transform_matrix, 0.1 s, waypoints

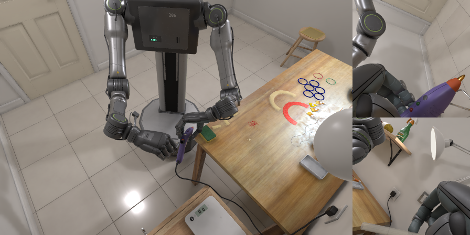R 774 120 290, 13 52 -85, 13 84 53, 0, tips 20 42 127, 22 64 129, 8 54 74, -12 52 67, -24 45 64. L 628 171 207, 47 -26 -84, 41 91 -6, 25, tips 19 -34 148, 26 -77 149, 5 -77 149, -14 -76 145, -32 -73 130. Camera 1171 182 1052, -61 -7 -79, -12 99 0
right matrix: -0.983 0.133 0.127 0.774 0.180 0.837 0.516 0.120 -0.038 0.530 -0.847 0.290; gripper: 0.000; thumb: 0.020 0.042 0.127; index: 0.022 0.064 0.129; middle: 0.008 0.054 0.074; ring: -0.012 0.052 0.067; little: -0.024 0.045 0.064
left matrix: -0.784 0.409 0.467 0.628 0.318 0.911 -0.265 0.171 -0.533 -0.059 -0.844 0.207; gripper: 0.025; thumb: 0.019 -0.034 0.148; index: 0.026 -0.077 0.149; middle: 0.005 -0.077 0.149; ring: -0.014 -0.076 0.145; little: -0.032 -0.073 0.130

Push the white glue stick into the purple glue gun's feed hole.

right gripper: 0.001; thumb: 0.024 0.064 0.115; index: 0.027 0.044 0.115; middle: 0.008 0.053 0.075; ring: -0.013 0.051 0.067; little: -0.023 0.045 0.064
left matrix: -0.784 0.405 0.470 0.629 0.312 0.912 -0.265 0.171 -0.536 -0.061 -0.842 0.208; gripper: 0.011; thumb: 0.018 -0.071 0.133; index: 0.024 -0.055 0.141; middle: 0.005 -0.065 0.145; ring: -0.014 -0.072 0.143; little: -0.033 -0.072 0.129
